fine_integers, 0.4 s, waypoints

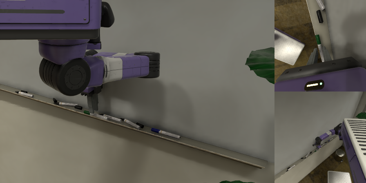R 470 509 897, 9 8 -99, 70 70 12, 21. Camera 256 -986 1548, 26 90 -34, 96 -26 4
46977,50946,89748,11797,28542,1724,2139

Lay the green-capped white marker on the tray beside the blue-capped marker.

47042,51242,87683,11808,28564,1650,2139
